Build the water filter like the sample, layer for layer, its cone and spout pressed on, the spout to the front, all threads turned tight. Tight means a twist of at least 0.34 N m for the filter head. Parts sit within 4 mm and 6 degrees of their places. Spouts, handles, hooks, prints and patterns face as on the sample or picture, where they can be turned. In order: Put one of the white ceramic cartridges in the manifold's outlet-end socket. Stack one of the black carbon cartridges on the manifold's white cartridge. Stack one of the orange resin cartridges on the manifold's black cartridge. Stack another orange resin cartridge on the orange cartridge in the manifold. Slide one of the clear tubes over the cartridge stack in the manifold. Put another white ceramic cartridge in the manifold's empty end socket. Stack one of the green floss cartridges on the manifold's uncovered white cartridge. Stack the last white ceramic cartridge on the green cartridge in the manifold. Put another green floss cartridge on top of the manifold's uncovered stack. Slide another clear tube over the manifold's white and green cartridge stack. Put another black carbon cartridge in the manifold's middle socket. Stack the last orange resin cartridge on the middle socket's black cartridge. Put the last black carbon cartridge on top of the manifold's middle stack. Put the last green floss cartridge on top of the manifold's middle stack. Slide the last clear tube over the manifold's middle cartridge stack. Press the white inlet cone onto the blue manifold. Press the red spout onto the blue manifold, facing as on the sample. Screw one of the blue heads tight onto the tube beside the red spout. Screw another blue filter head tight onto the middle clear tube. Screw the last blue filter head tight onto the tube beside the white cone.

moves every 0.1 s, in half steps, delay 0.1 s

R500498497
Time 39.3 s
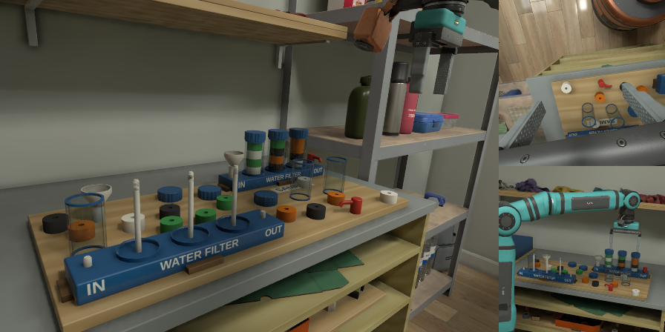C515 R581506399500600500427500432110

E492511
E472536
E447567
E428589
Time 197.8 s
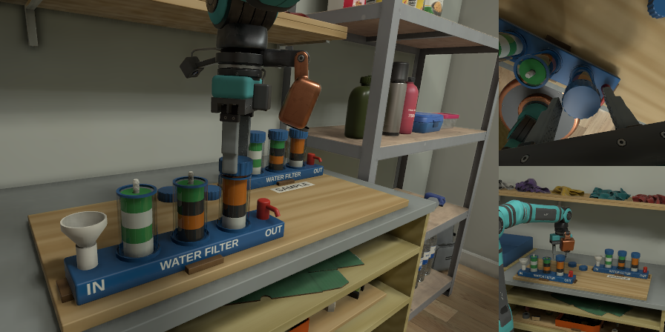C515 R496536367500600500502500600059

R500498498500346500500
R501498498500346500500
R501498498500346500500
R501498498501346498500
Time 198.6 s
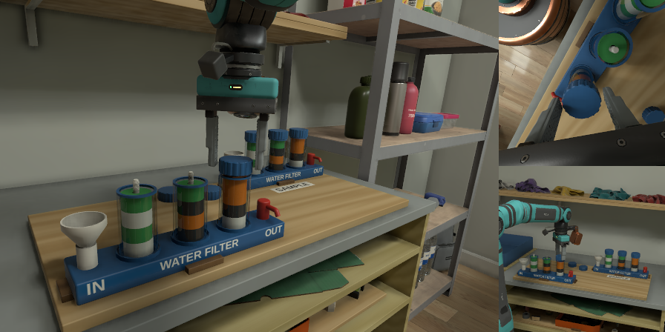C515 R496536368501600500400501503059

R500498498500346500500
R501498498500346500500
R501498498500346500500
R501498499500346500500
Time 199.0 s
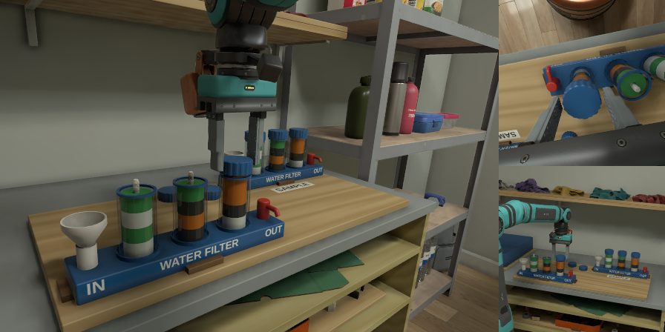C515 R496537368500600501439501421059

R502498499500346500500
R501498497500344500500
R500498498500344500500
R500498498500346500500
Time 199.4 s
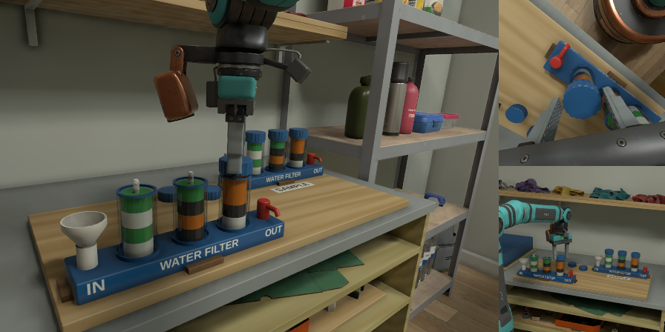C515 R496537368500600501518501402059

R501498498498346499500
R501498498499346497500
R501498498500346497500
R502498499500346500500
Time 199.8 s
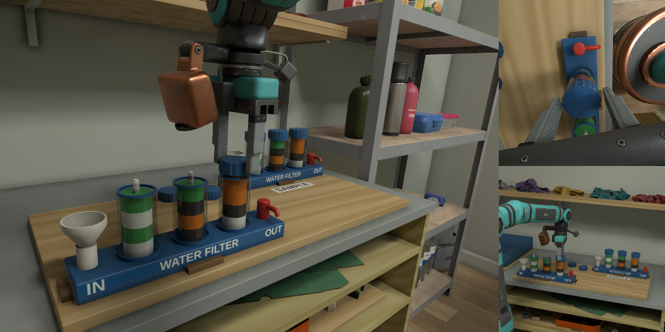C515 R496537367500600500579500438059

R502498499500354500500
R502498500500392500500
hold
R500498498500474500500
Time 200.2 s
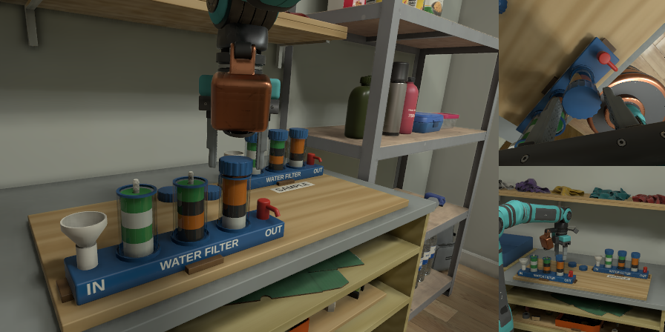C515 R496537368500600500599500516059

hold
hold
hold
R500498498500546500483
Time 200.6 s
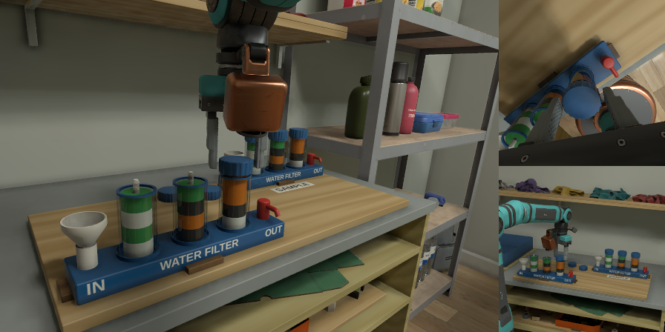C515 R496537368500600500597500523059

R500498498500592500500
R500498498500632500500
R500498498500648500500
R502498498500652500492
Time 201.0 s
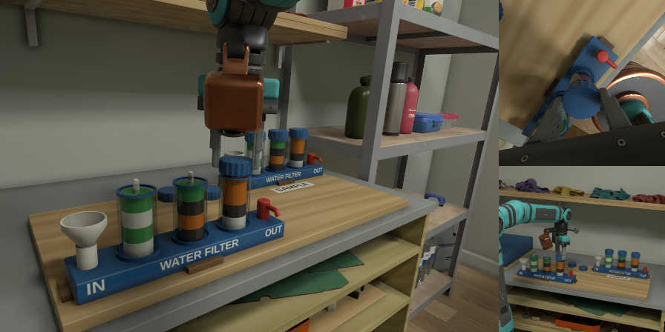C515 R496537368500600500597500477048

R501498497500654500500
R502498499500654500500
R501498499500654500500
R501498498500654500500
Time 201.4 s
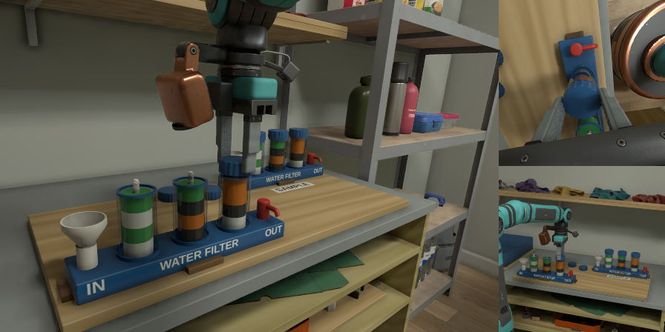C515 R496537368500600500549500413048

R501498498500654500500
R500498498500656502500
R500498498500656502500
R502498498500654502500
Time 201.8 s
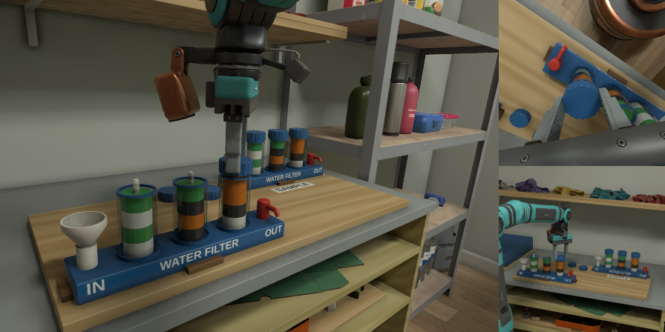C515 R496537368500600500468500405048

R502498499501654502500
R502498499501654502500
R501498499500654500500
R501498498500654500500
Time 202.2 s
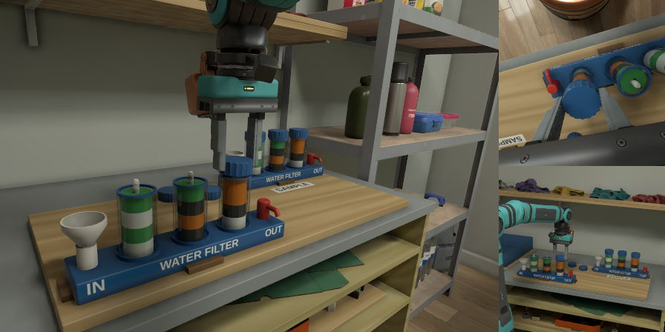C515 R496537368500600500413500451048

R501498498500654500500
R500498498500654500500
R500498498500654502500
R501498497501656502500
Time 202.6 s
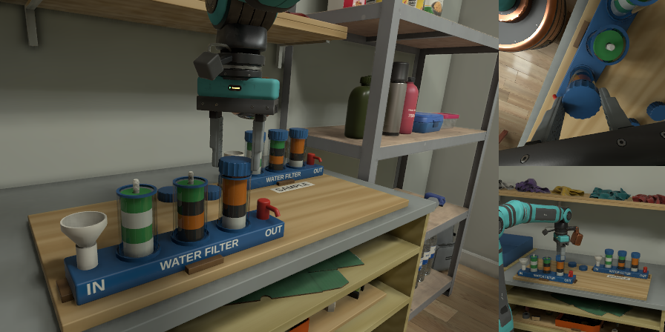C515 R496537368500600500405500531048

R502498499501656502500
R501498499501656501500
R501498498500654500500
R500498500500654500500
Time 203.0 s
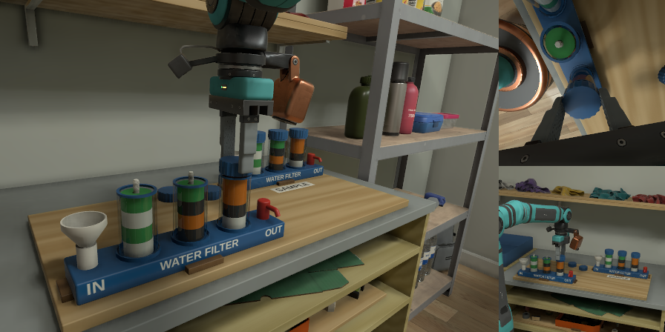C515 R496537367500600500460500591048

R500498500500654500500
R500498498500654500500
R502498498502646500500
R501498497502608499500
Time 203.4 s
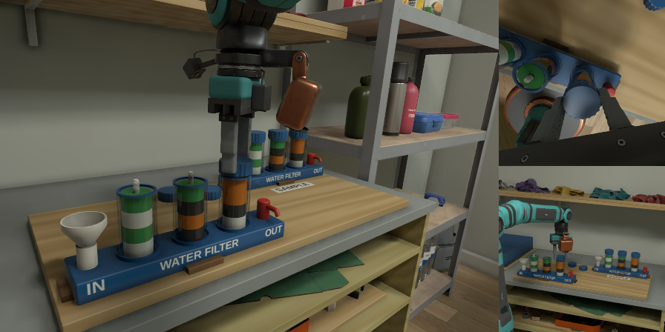C515 R496537368500600500550500587048

hold
hold
hold
R501498498502504501500
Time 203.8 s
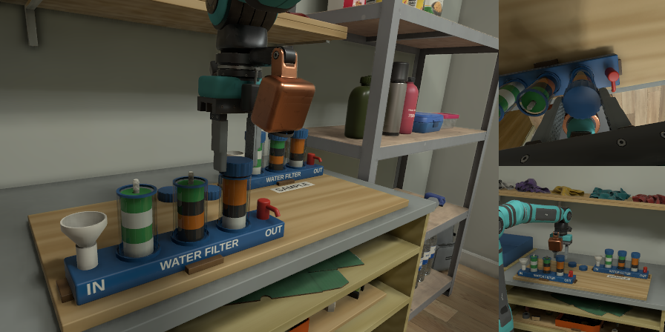C515 R496537367500600500577500563048

hold
hold
hold
R501498498501454498511
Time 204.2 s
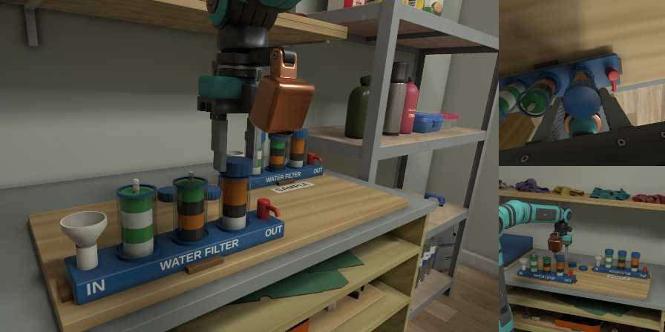C515 R496537367500600500578500562048

R501498498501406498500
R501498498501368498500
R500498500500352500500
R499498498500348500500
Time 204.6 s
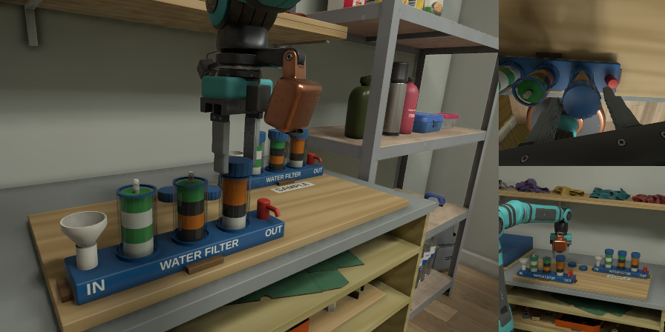C515 R496537368500600500542500591059

R499498498500346500500
R502496498502346500500
R502496498502346500500
R502498499500346500500
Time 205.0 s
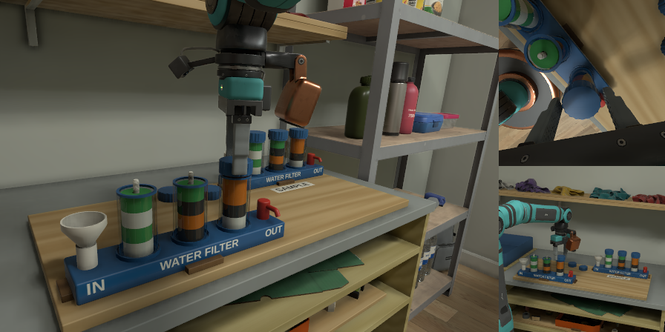C515 R496537368500600500461500592059

R501498498500346500500
R501498498501346498500
R500498497502346499500
R501498497502346499500
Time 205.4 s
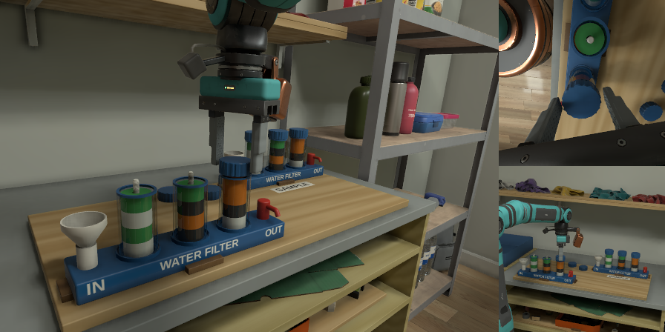C515 R496537368500600500406500533059

R500498498500346500500
R500498498500344500500
R500498498500344500500
R501498498500346500500
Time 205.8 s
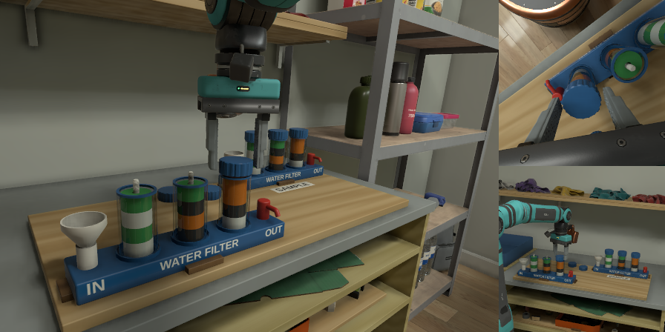C515 R496537368500600501412500452059

R501498498500346500500
R501498499500346500500
R502498499500346500500
R502498499500346500500
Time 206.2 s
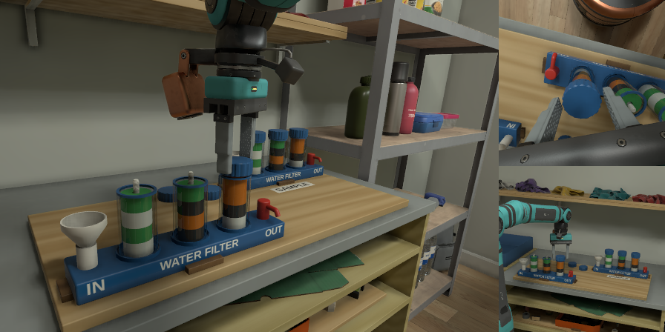C515 R496537368500600501467501406059

R502498498500346498500
R500498498500346498500
R501498498501346498500
R501498498498346499500
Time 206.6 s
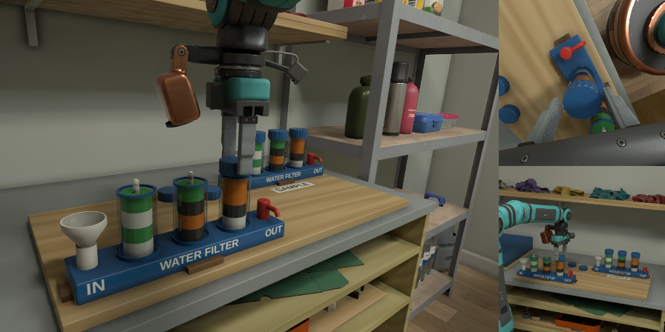C515 R496537368500600501556501417059

R501498498498346499500
R502498499499346498500
R502498499500352500500
R501498498500392500500
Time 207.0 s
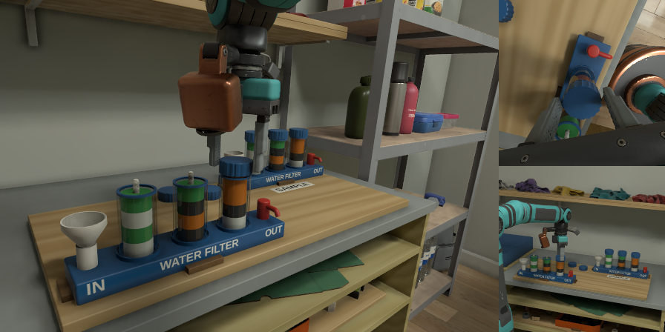C515 R496537368500600500597500476059

R500498498500436500500
hold
hold
hold
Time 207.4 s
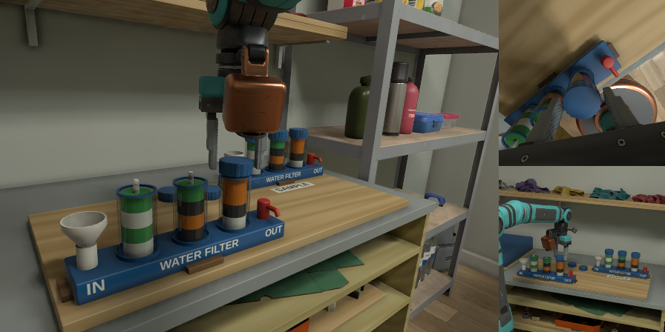C515 R496537368500600500597500523059

hold
R500496498500548500483
R500498498500594500500
R500498498500632500500
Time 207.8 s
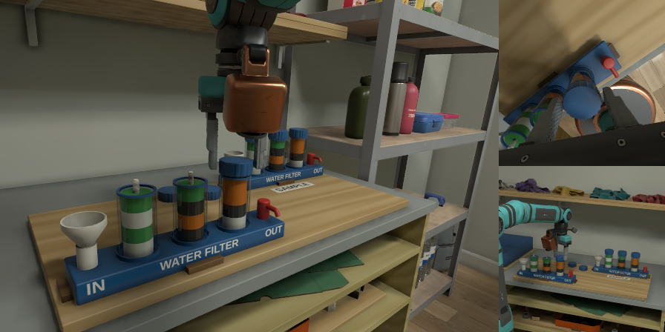C515 R496537368500600500599500514049

R502498498500648500500
R502498498500652500492
R502498499501654502500
R502498499501654502500
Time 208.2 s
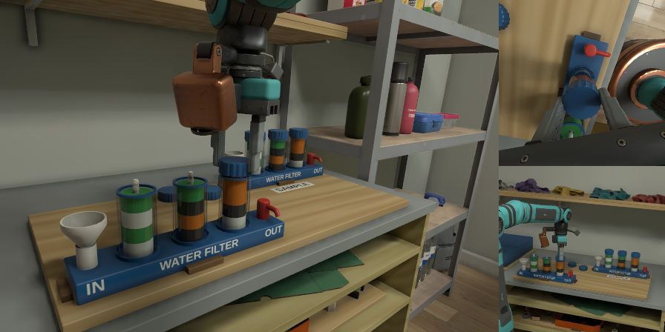C515 R496537368500600500580500440048

R501498499501654501500
R501498498502654501500
R501498498502654501500
R500498498502654500500
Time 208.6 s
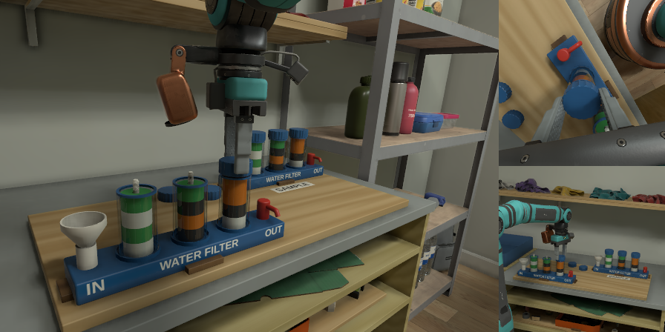C515 R496537367500600500510500400048

R500498500502656500500
R500498500500656502500
R500498500501656502500
R502498499501654502500
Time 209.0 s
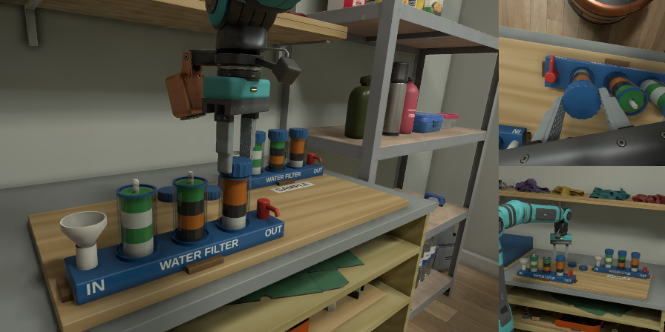C515 R496537368500600500432500426048

R501498499501654501500
R501498498502654501500
R501498498502654501500
R502498498502654500500
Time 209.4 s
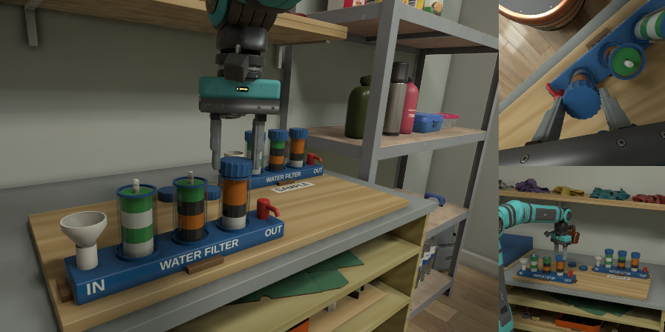C515 R496537367500600500400500500048

R502498500500654500500
R502498499500654500500
R502498499500654500500
R501498499500654500500
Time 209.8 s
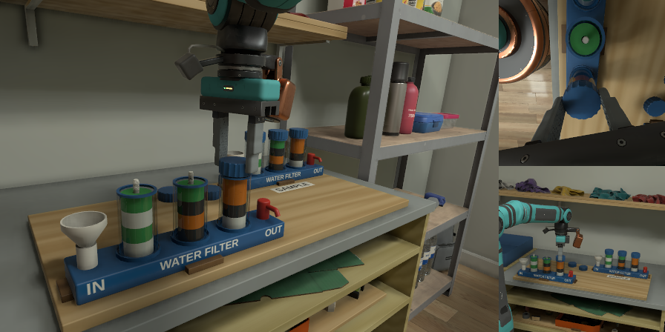C515 R496537368500600500433500574048

R501498498500656500500
R501498498500656500500
R500498498500656500500
R502498498500654500500
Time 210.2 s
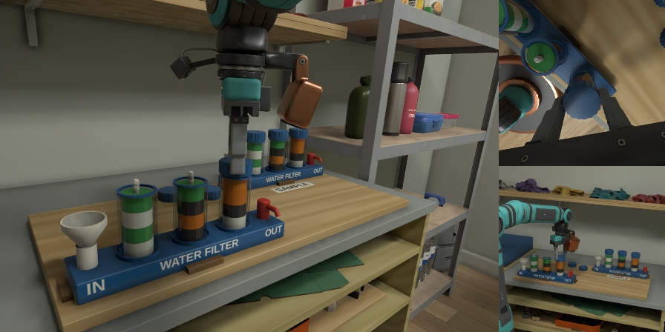C515 R496537368500600500500500600048

R502498498500646500500
R501498497500608500500
hold
R501498499500526500500
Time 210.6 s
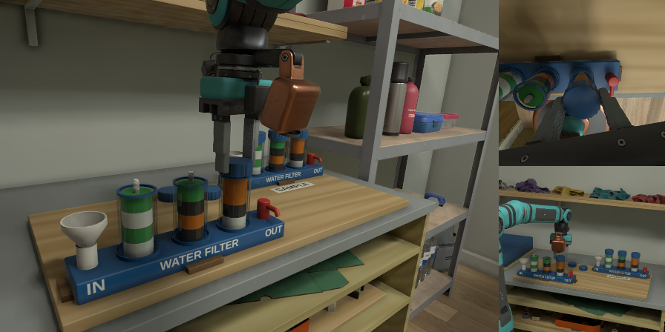C515 R496537368500600500570500571048

hold
hold
hold
R501498498500454500511
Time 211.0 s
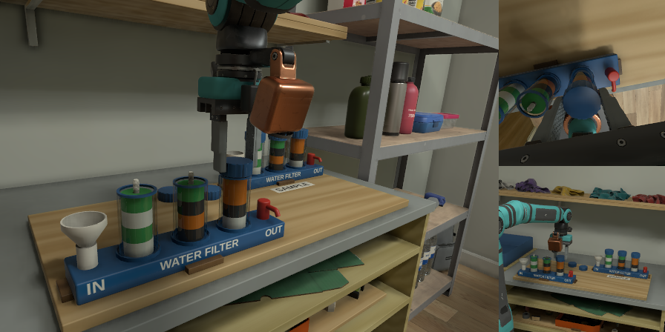C515 R496537368500600500578500563048

R501498498500408500500
R501498498500368500500
R500498497502354499500
R501498497502348499500
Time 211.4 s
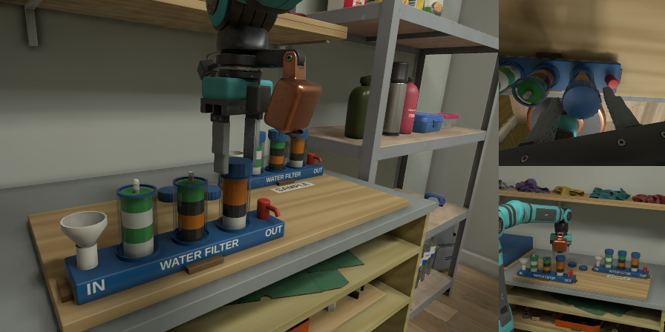C515 R496537368500600500542500591059

R499496498502346499500
R500496498500346500500
R500498498500346500500
R501498498500346500500
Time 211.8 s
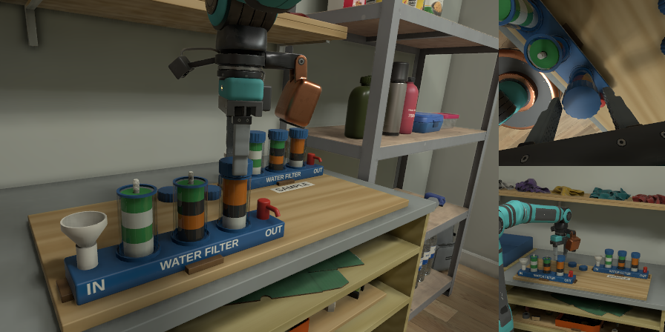C515 R496537368500600500471500596059

R501498498500346500500
R501498498500346500500
R502498499500346500500
R502498499500346500500
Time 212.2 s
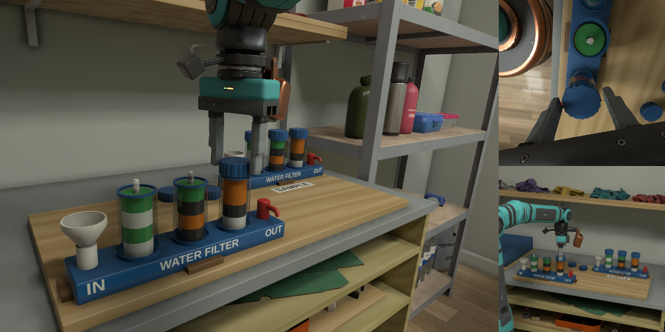C515 R496537368500600500406500533059

R501498498502346500500
R502498498502346500500
R500498498500344500500
R501498498500344500500
